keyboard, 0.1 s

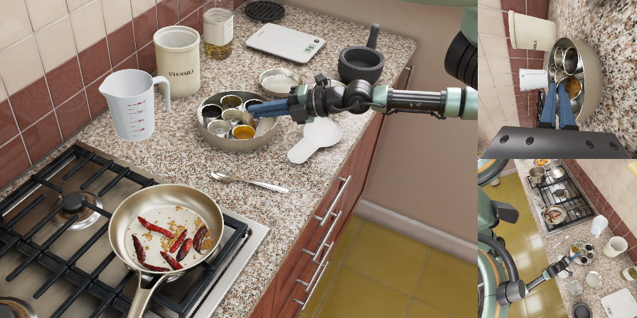R 57 716 929, -90 37 24, 36 93 -9, 4. Camera 772, 2 68 73, 100 -3 0

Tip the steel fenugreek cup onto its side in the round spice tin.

> x1
